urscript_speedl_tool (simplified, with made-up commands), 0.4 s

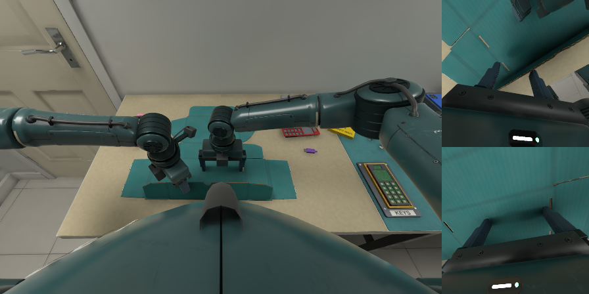R 4 521 323, 0 100 1, 100 0 -1, 110. L -121 474 250, 4 100 3, 65 0 -76, 62. Base. Head 0 52. Camera 536, 0 79 62, 100 0 0

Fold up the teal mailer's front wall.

right: speedl(in_tool([0.000, 0.000, 0.000, 0.00, 0.00, 0.00]), a=5)
right: rq_move(0)
left: speedl(in_tool([0.010, -0.042, 0.041, 0.02, 0.00, -0.20]), a=5)
left: rq_move(113)
set_base([0.000, 0.000, 0.000])
set_head([0.00, 0.00])
